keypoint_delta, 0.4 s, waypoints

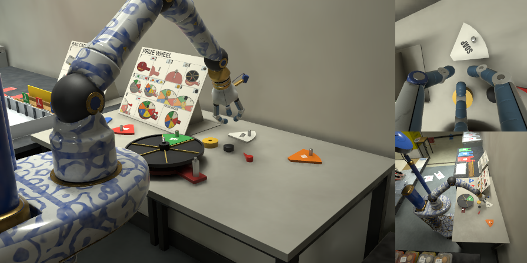R 101 483 1439, 20 88 42, 7 42 -91, 25, tips 0 -21 146, 17 10 147, -17 10 146. Base. Camera 576, -1 35 94, 100 2 0

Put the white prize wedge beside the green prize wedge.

R578533517497483524472498524t500500500i500500500m500500500 B500500500
